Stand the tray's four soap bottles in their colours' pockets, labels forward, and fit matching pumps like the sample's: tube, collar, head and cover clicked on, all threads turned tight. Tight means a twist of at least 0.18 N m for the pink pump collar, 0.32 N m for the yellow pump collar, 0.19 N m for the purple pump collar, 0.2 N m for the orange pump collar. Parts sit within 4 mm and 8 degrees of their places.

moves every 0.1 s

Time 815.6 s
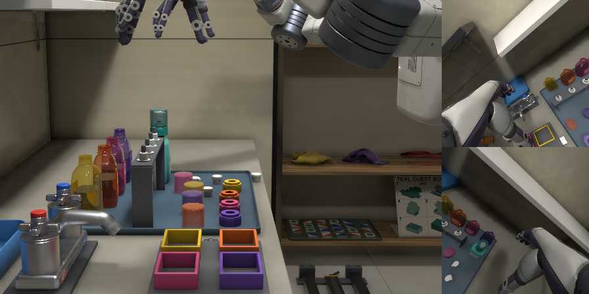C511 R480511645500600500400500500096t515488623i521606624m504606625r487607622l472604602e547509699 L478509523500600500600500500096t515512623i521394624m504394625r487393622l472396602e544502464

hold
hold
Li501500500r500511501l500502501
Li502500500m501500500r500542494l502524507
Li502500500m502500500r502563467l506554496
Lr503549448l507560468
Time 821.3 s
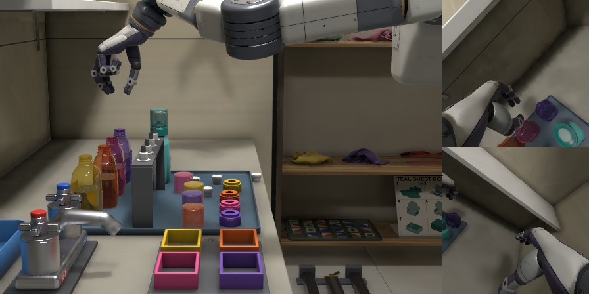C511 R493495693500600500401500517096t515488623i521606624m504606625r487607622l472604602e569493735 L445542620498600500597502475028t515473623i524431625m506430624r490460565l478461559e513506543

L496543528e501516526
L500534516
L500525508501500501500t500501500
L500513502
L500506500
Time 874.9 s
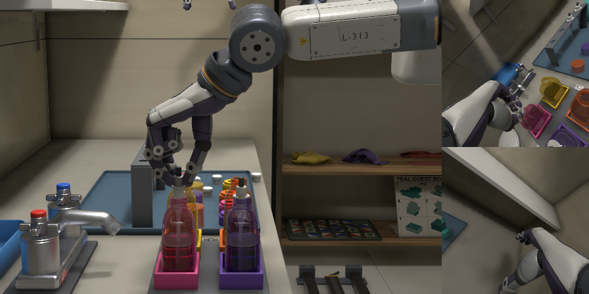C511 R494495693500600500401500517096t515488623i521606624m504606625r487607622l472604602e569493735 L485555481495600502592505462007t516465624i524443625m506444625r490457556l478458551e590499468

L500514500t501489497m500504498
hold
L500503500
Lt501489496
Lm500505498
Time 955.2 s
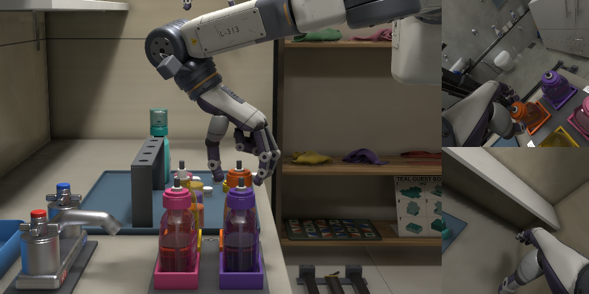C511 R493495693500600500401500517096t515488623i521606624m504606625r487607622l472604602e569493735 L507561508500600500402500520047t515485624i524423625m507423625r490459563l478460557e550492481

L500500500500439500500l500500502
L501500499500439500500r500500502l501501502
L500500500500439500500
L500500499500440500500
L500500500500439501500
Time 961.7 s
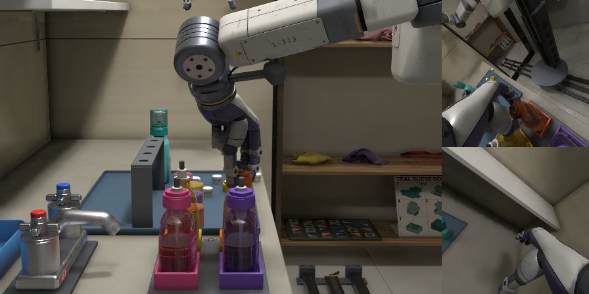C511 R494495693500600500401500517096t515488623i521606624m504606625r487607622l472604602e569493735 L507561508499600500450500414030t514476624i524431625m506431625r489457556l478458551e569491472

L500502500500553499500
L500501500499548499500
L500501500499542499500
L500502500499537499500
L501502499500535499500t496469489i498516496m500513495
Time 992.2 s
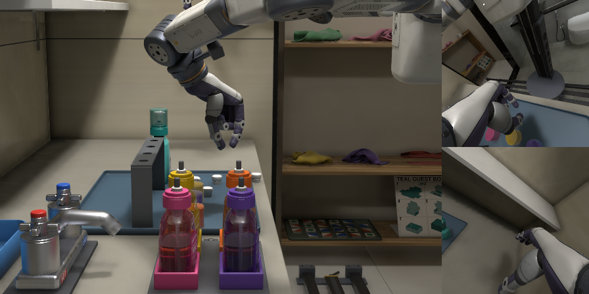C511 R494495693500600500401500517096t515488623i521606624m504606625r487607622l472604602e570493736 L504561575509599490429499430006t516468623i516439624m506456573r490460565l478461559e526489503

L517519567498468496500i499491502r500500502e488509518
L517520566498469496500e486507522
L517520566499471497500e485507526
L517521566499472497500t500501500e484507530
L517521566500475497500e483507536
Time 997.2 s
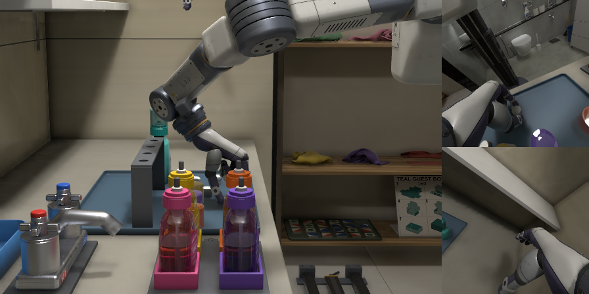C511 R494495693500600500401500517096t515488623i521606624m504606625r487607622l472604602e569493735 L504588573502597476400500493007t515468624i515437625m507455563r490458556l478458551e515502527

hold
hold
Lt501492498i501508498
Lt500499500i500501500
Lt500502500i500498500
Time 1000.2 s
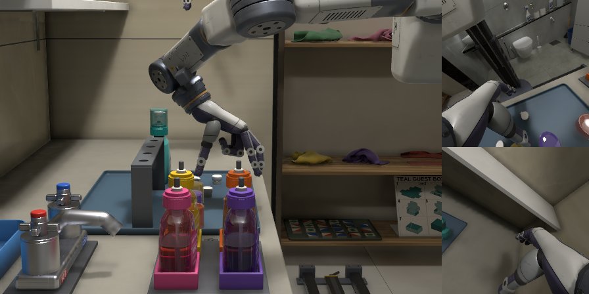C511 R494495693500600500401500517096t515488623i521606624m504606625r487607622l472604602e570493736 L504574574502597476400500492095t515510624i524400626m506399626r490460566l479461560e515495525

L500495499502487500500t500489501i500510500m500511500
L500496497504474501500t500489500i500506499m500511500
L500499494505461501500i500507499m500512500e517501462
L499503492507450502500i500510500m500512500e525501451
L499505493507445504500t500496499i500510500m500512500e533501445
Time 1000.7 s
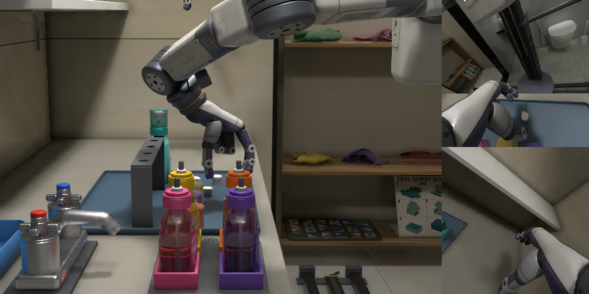C511 R493495693500600500401500517096t515488623i521606624m504606625r487607622l472604602e570493736 L504573573511599487419501441064t515496625i524416626m506418626r490460566l479461560e521495512

L500507495507442506500t500490500i500511500m500512500e540502443
L501508498506442507500t500489500i500511500m500506500e544501446
L501509499505442507500t500491500i500505500m500506500e543496453
L501509499503445508500t500490500i500506500
L501508500502453507500t500500499i500502500m500502500
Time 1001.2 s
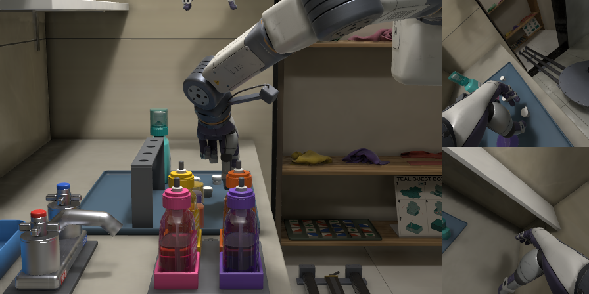C511 R494495693500600500401500517096t515488623i521606624m504606625r487607622l472604602e569493735 L504577572506600500490501400040t515483625i524427626m506429626r490460566l479461560e539495489

L502507501502463506500t501494499i500507499m500504499r500500499l500500499
L502509502502478504500t500499500i500502500m500501500r500500501l501500500
L501511502501490502500t501492499i500504499m500503499r500500499l500500499
L500509501t500496500i500498500m500499500r500500501l501500500
Lt500495499i500501499m500501499r500500499
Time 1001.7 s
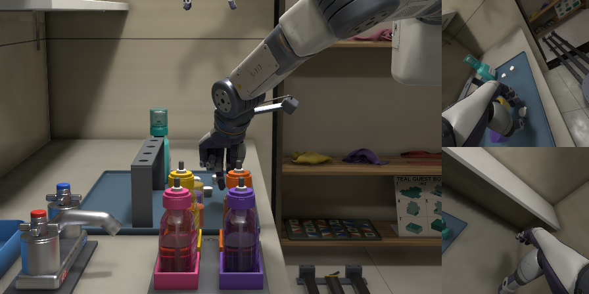C511 R494495693500600500401500517096t515488623i521606624m504606625r487607622l472604602e569493735 L504582573499600503525503403029t515476624i524432625m506432625r490460566l479461559e543493486

L500501500500500500500t499500500i500498500m500498500r500500501l500500501
Lt500501501
hold
hold
hold
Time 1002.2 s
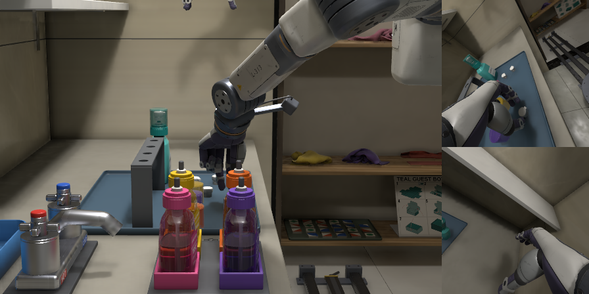C511 R494495693500600500401500517096t515488623i521606624m504606625r487607622l472604602e569493735 L504582573499600503525503403031t515476625i524431625m506430625r490460566l479461560e543494486

L500506500
L500511500e496501503
L501515500500499500500e494502505
L500513500t500494500i500504501m500504501
L500510500
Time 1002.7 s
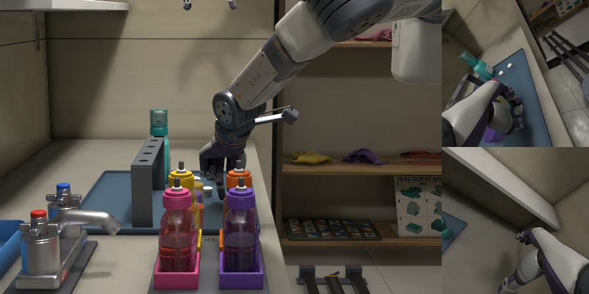C511 R494495693500600500401500517096t515488623i521606624m504606625r487607622l472604602e570493736 L505586573499600503526503403029t515475625i524431625m506431625r490460566l479461560e542494487

L500506500t500494500i500505500m500505500
Lt500495500i500507500m500506500
L500501500t500495500i500506500m500506500
Lt500499500i500501500m500505500
Lt500493498i499504499m500503499r500500499l500500499
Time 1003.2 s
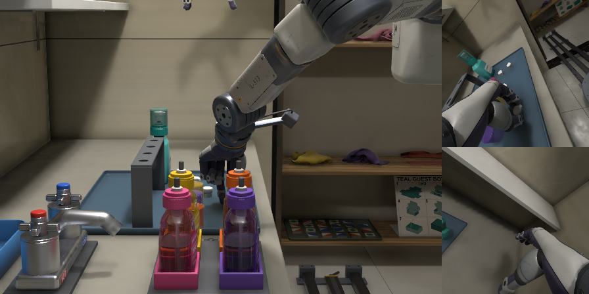C511 R494495693500600500401500517096t515488623i521606624m504606625r487607622l472604602e569493735 L505588573499600503526504403017t515470625i524438626m506438626r490460566l479461560e541495488

Lt502481494i499509497m500507496r500500497l500500497
Lt503473489i498513495m500510494l501500497
Lt502479492i498511496m500509495r500500497
L500497499r500500497l501499497
L500491496t502480493r500500497
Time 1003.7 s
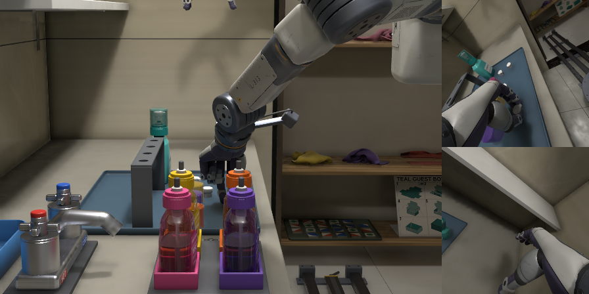C511 R494495693500600500401500517096t515488623i521606624m504606625r487607622l472604602e569493735 L505588573499600503526503403014t515467624i524439626m507438625r490460562l479461556e541495487

L498482486500501500500t502479492i498512496r500500497l500500498
L496475471500504500500t502478492m499510496r500500497l500500498
L494469456500507500500l500500498
L492465445500511500500t502477492r500499497l500499498
L490462440500514500500t503475490i498514495m500512495l500499498
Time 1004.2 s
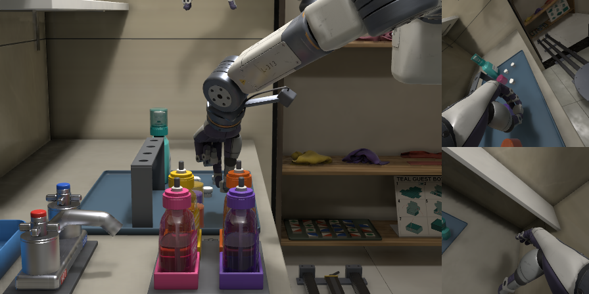C511 R494495693500600500401500517096t515488623i521606624m504606625r487607622l472604602e569493736 L502574555499600503516503401014t515467624i524439626m506438625r490459557l479460552e554493479

L489462438500517500500t503473489i498515494m500513494
L490463437500519499500r499499499l500499499
L491464436500521499500e511493494
L493465435499521499500t504472489r499498499e506492497
L496467434499521500500e503494499
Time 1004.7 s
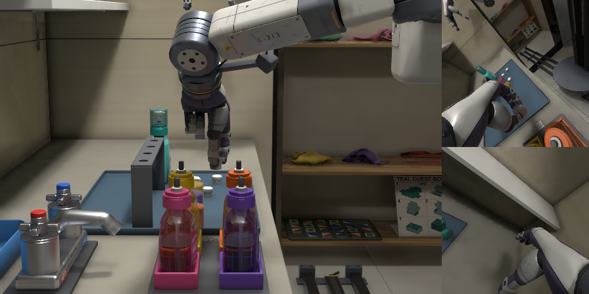C511 R494495693500600500401500517096t515488623i521606624m504606625r487607622l472604602e570493736 L498557525500600504485504401013t514467624i525440625m507438625r490458556l478458551e564490474

L501470433499521500500e502496499
L505472432499520499500e501497501
L509475431499518499500e501497499
L514479431498517499500e503497499
L518486437498514499500t506472488
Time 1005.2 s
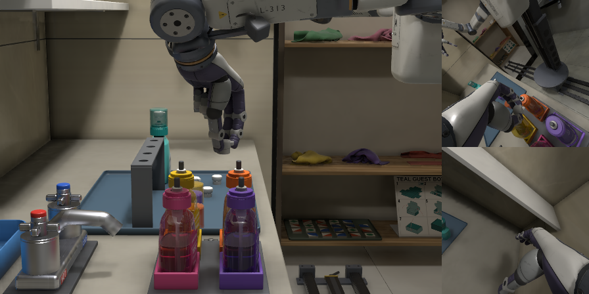C511 R494495693500600500401500517096t515488623i521606624m504606625r487607622l472604602e570493736 L502544494501600504456504410013t514467624i525440625m507438625r490457556l478458551e566488473

L518495449498511499500
L514504464499507499500
L508511480
L503512492
L500508498
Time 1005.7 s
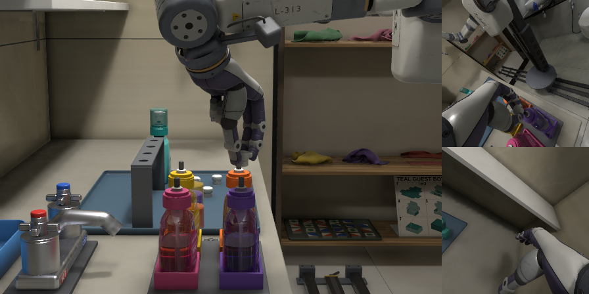C511 R494495693500600500401500517096t515488623i521606624m504606625r487607622l472604602e570492736 L506547481502600504449504414013t516467624i525439625m507438625r490457556l478458551e567489472

hold
L500501500499500500500
hold
hold
hold
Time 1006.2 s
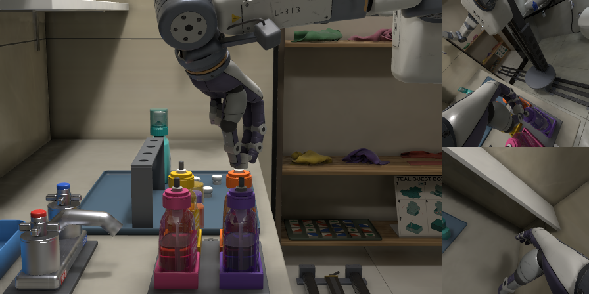C511 R494495693500600500401500517096t515488623i521606624m504606625r487607622l472604602e570492736 L506547481502600503449503414013t516467624i525439625m507438625r490457556l478458551e567489473

L500501500500496500500
L501503499500492501500
L501505499500489501500
L501507499500490501500
L500510500
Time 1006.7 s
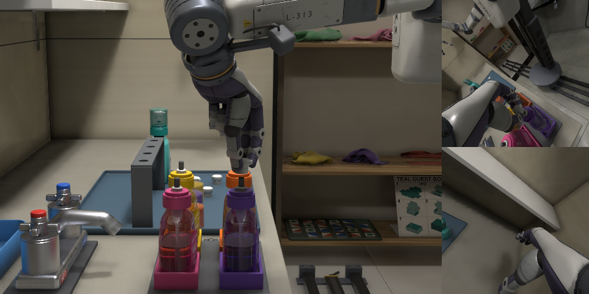C511 R494495693500600500401500517096t515488623i521606624m504606625r487607622l472604602e570492736 L507549481501600503460503408013t516467624i525439625m507438625r490457556l478458551e570489472

L501513499
L500513500
L500512500
L500510499
L500507499
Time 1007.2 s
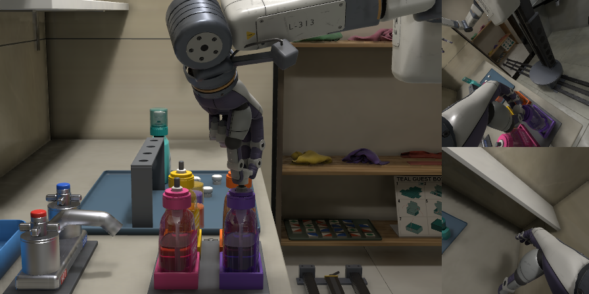C511 R494495694500600500401500517096t515488623i521606624m504606625r487607622l472604602e570492736 L507553481500600503461503408013t516467624i525440625m507439625r490457556l478458551e570489472

hold
hold
L500501499
L500496499
L500496499
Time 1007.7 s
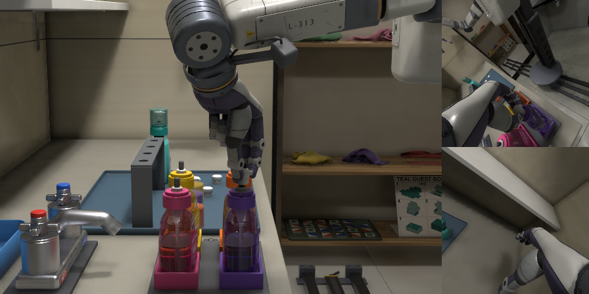C511 R494495693500600500401500517096t515488623i521606624m504606625r487607622l472604602e570493736 L507552481500600503461503408013t516467624i525440625m507439625r490457556l478458551e570490472

hold
hold
Lt506472488i496514495
hold
hold
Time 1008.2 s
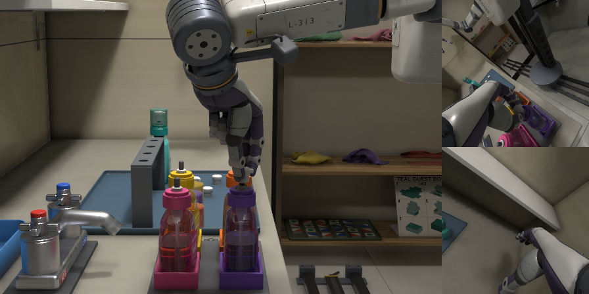C511 R494495693500600500401500517096t515488623i521606624m504606625r487607622l472604602e570492736 L507552481500600503461503408014t518467624i524438626m507439625r490457556l478458551e570489472

hold
hold
Lt501472488i498516494m499510495
hold
L500500500
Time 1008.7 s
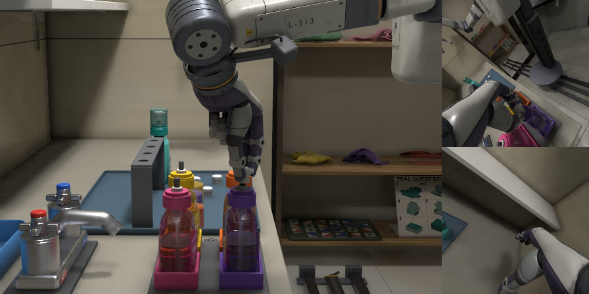C511 R494495693500600500401500517096t515488623i521606624m504606625r487607622l472604602e570492736 L507552481500600503461503408013t519467624i524438626m506440624r490457556l478458551e570489472

L500502500
L500503500t500486496i498508498m499505498
Lt501500500i499500500m500501500
L500501500500499500500t500502500i500498500m500498500
Lt500504500i500496500m501496500
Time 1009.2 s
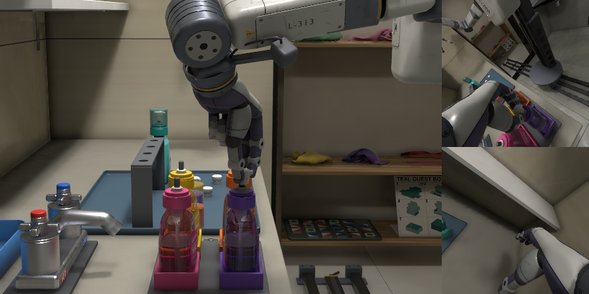C511 R494495693500600500401500517096t515488623i521606624m504606625r487607622l472604602e570492736 L506552481500600503461503408018t519470625i524436626m506438625r490457556l478458551e570489472

Lt499505500i500495500m500494500r500501502l500501501
Lt498504500m500494500r501503503l500501503
Lt497502500i500499500m500497501r500502506l500501503
Lr500501504l501502506
L500494500t498502500i500498499m500498500
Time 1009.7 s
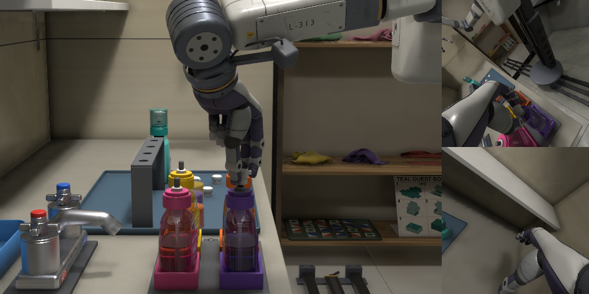C511 R494495693500600500401500517096t515488623i521606624m504606625r487607622l472604602e570492736 L507553481500600503461503408027t516474625i524433626m507432626r490460562l478461556e570490472

L500486500r500500502l500500503
L500478503i500498500r500500502l500500502
L499476508500498500500t500501500r500500502
L497480522500493500500r500500502l501500501
L495488540500486501500r500500502
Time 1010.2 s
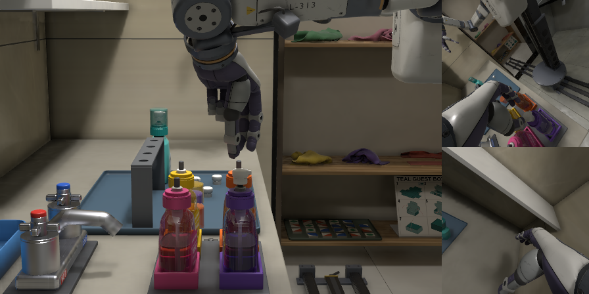C511 R494495693500600500401500517096t515488623i521606624m504606625r487607622l472604602e570492736 L506543486500600503466503406031t515476624i524430626m506430625r490460564l479461559e572489471

L494499556501478502500r500500502
L493508566501471502500
L493514570501464502500
L492518572500460502500e520504496
L493519567500459502500e516505498
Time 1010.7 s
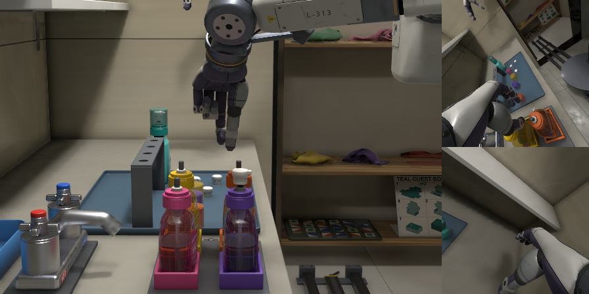C511 R494495693500600500401500517096t515488623i521606624m504606625r487607622l472604602e570493736 L502548517496600501518501402031t515476624i524430626m506430625r490460566l479461559e581489469

L494517559500462503500
L495515551501466503500
L496514546501469503500
L496514542500472502500
L496513540500474502500
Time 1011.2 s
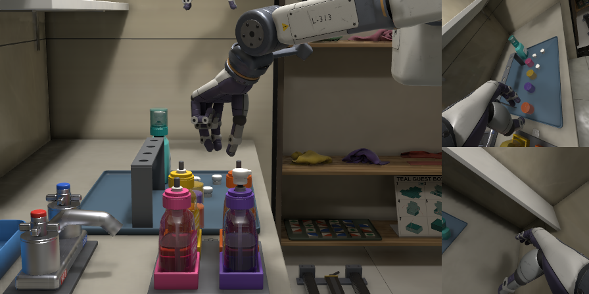C511 R494495693500600500401500517096t515488623i521606624m504606625r487607622l472604602e569493735 L501555537494600498561502421031t515476624i524430626m506430625r490460566l479461559e580491469

L495512539500474502500e467499507
L496513539499474501500e458499511
L495513541499473501500e448501517
L494514541499472502500e442508524
L493515544499470502500e433513535
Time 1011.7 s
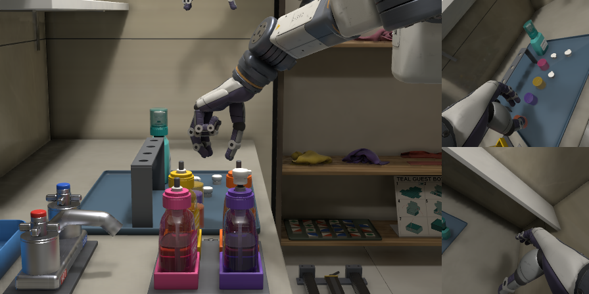C511 R494495693500600500401500517096t515488623i521606624m504606625r487607622l472604602e570493736 L499562558494600493590502457031t515476624i524430626m506430625r490460566l479461559e560492476

L492518553499466502500e419518553
L492522562499463501500
L491525568498462501500
L492527567498466501500
L494528558498473500500e458534583
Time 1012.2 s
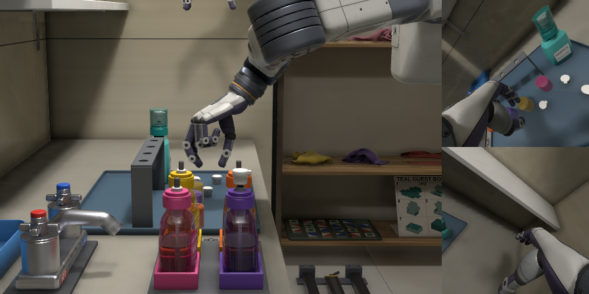C511 R493495693500600500401500517096t515488623i521606624m504606625r487607622l472604602e569493735 L495571583498599488600503507031t515476624i524430626m506430625r490460566l479461559e524504509

L496528544499480500500e476528564
L497525524e490519537
L499520509500495500500e497512518
L499511501e500505504
hold
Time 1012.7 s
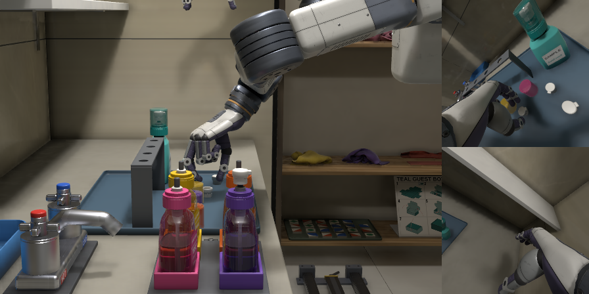C511 R494495693500600500401500517096t515488623i521606624m504606625r487607622l472604602e570493736 L494582595500599487597503526031t515476624i524430626m506430625r490460566l479461559e518513527

hold
hold
L500500499
hold
hold
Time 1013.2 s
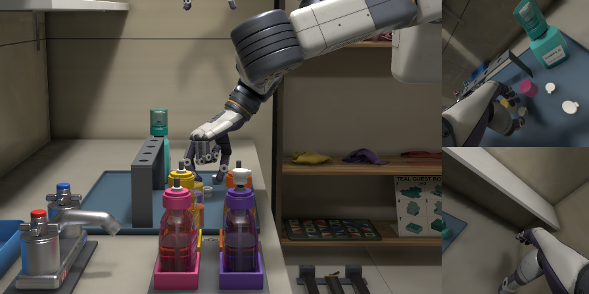C511 R494495693500600500401500517096t515488623i521606624m504606625r487607622l472604602e570493736 L494582595500599487597503526031t515476624i524430626m506430625r490460566l479461559e518513527

hold
L499505499
L499510497
L499514497
L500513498t500495500i500506500m500505500
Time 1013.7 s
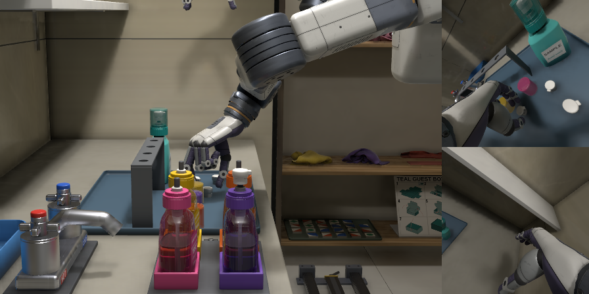C511 R494495693500600500401500517096t515488623i521606624m504606625r487607622l472604602e570493736 L494585594500599487597503526030t515476624i524430626m506430625r490460566l479461559e519515527

L500510499
L500506499t500495500i500506500m500505500
Lt500495500i500506500m500505500
L500501500t500496500i500506500m500505500
Lt500501500i500501500m500505500
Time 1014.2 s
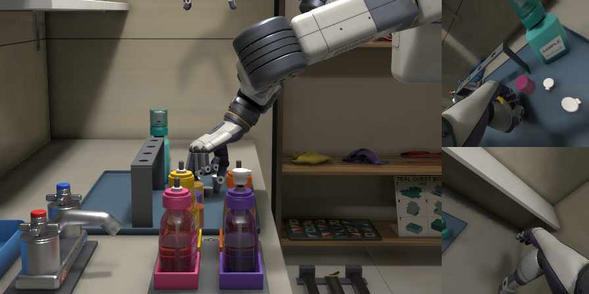C511 R494495693500600500401500517096t515488623i521606624m504606625r487607622l472604602e570493736 L494588594500599487597503526017t515470625i524439626m506439625r490460566l479461559e519516527

Lm500503500
Lt501487497i499507498m500504498r500500499l500500499
Lt502477493i498512496m499507496r500500497l500500497
Lt502480494i498510497m499506497
L500496500500501501500t503479493i498512496m499508496r500500497l501499497
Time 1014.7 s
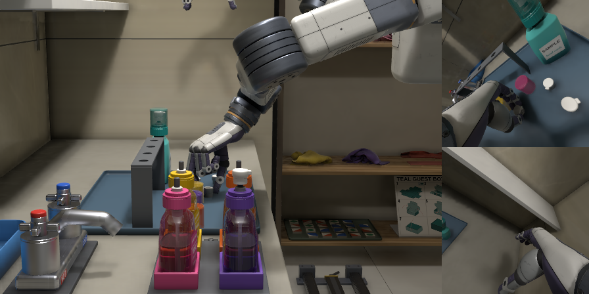C511 R494495693500600500401500517096t515488623i521606624m504606625r487607622l472604602e570493736 L494588594500599487597503525014t514468624i524440626m506440625r490460563l479461557e519516527

L500487501500502501500r500500497
L500473501500506500500l501499498
L500457501500512500500r500500497l500500498e497472486
L500446495500518500500e500461475
L501441485500522500500r500499497l500500498
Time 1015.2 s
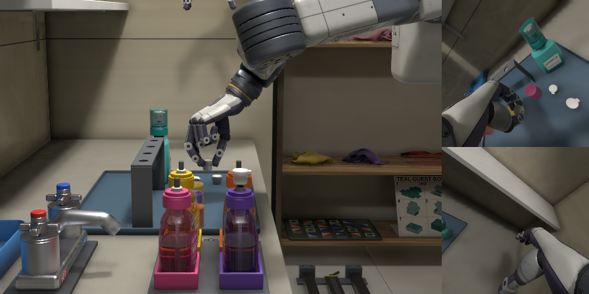C511 R494495693500600500401500517096t515488623i521606624m504606625r487607622l472604602e570493736 L494571593497599488600504508013t515468624i525440626m505441624r490460559l479460553e518507522

L501446471500525499500t503479492i496513495l500499498
L501455457500528499500r500499498
L501466446500531500500t504476491i496515494m500509496r500499498l500499499
L501476438500533500500t504474490i497517494m500510496l500499499
L501485436500534500500t504472489r500499499
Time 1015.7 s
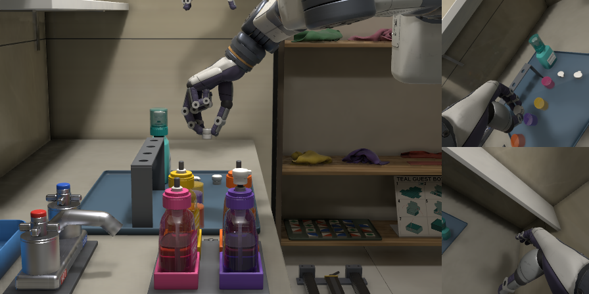C511 R494495693500600500401500517096t515488623i521606624m504606625r487607622l472604602e570493736 L494553571492599490592503461013t514468624i524440626m505441624r490458556l478458551e538492490

L499491439500532499500r499498499
L498494444500530500500i496517493
L497495448500529500500
L497495450500527500500
L497495451500527500500
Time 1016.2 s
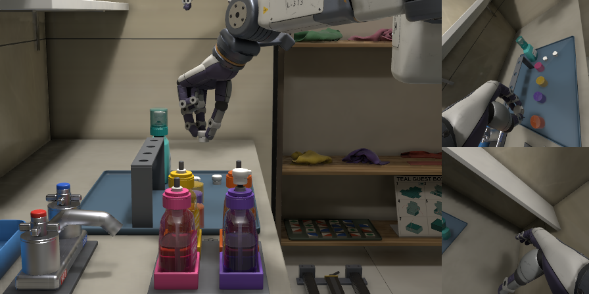C511 R494495693500600500401500517096t515488623i521606624m504606625r487607622l472604602e570493736 L493550546489599494564503423013t514468624i523439626m505440625r490457556l478458551e568490472

L497494450500527500500
L497493448499527500500
L495491445500528500500
L495490441500530500500
L493488436500530500500
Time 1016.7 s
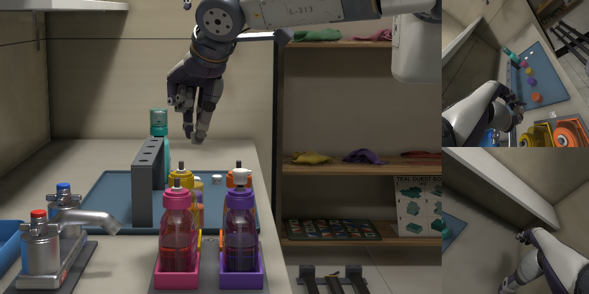C511 R494495693500600500401500517096t515488623i521606624m504606625r487607622l472604602e570493736 L491546520487599500525503403013t514468624i523439626m505440625r490457556l478458551e576489470

L492487433500529500500
L490489433500525500500
Re500500501 L490492433500520499500e473496508
L491498439499513499500e474496509
L492504448e477498508
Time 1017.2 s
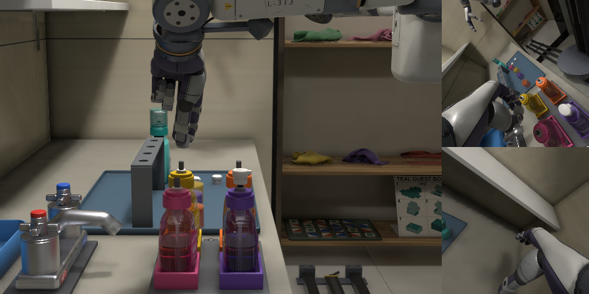C511 R493495693500600500401500517096t515488623i521606624m504606625r487607622l472604602e570492736 L486542489487599505493504400013t514468624i523439626m505440625r490457556l478458551e567488473

L495511464e483501505
L497515481e489502503
L499513493t504475490i498516493e495502501
L499508499t503481493i498514495m501507497e498501500
Le500500499
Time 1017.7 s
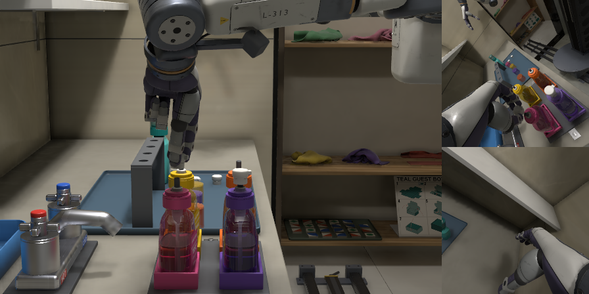C511 R494495693500600500401500517096t515488623i521606624m504606625r487607622l472604602e569493735 L485547482488599504492503400013t514468624i524440626m506440625r490457556l478458551e562489475

Li498513495
hold
hold
L500503498499496499500
L499506497499492497500
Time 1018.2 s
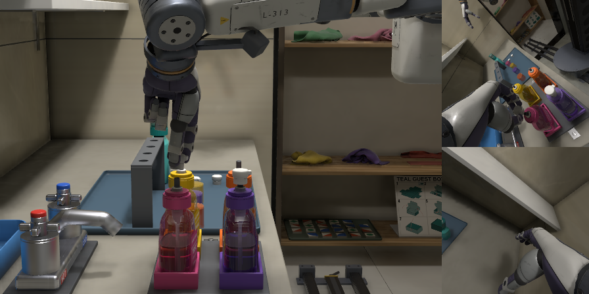C511 R494495693500600500401500517096t515488623i521606624m504606625r487607622l472604602e569493735 L485548481489599503495502400013t514468624i524441625m507440625r490457556l478458551e562489475

L500511497
L500514498t505480493
L500516499500499500500
L500514500
L501511500t505477492i497513495m499508497
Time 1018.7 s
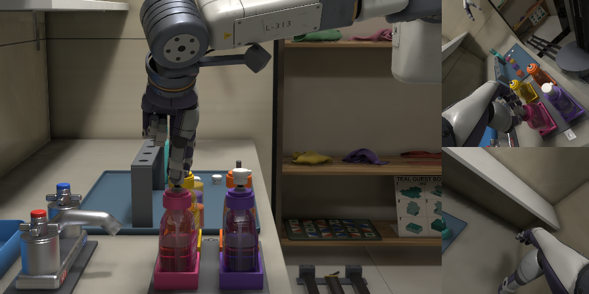C511 R494495693500600500401500517096t515488623i521606624m504606625r487607622l472604602e569493735 L485553481490599502500502400013t514469624i524441625m507440624r490457556l478458551e562490475

Lt506474490i497514494m499509496
Lt506471489i497515494m499510496
hold
L500506499i496515494
Lt507471489
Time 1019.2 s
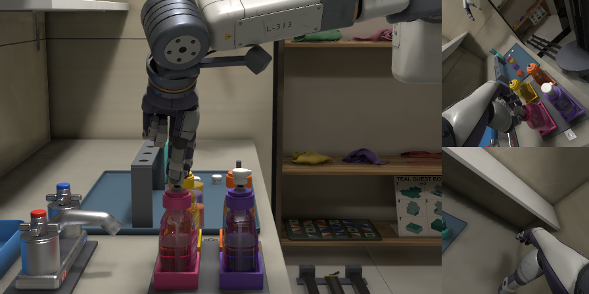C511 R494495694500600500401500517096t515488623i521606624m504606625r487607622l472604602e569493735 L485553481490599502500502400013t513469624i524441625m506441624r490457556l478458551e562490475

hold
L500504499
L499499499
L499496500
hold
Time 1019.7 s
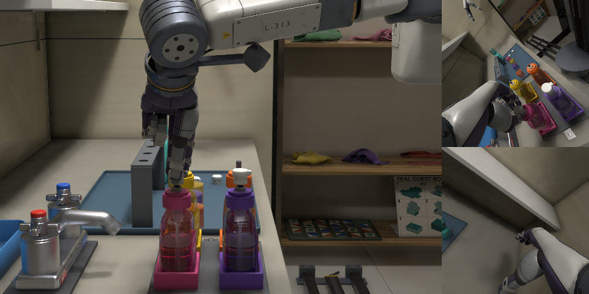C511 R494495693500600500401500517096t515488623i521606624m504606625r487607622l472604602e569493735 L485552481490600502500502400013t515468624i523440626m506441625r490457556l478458551e562490475

Lt505476490i498515494m500508496
L501498500t504476491
hold
Lm500508497
hold
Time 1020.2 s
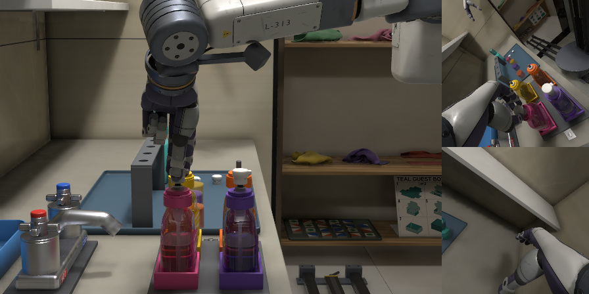C511 R494495693500600500401500517096t515488623i521606624m504606625r487607622l472604602e569493735 L485552481490600502500502400013t516468624i525440626m506440625r490457556l478458551e562490475

hold
hold
L500501501
L500503501t503482494i497512496m500506497
Lt501494498i499504499m500502499
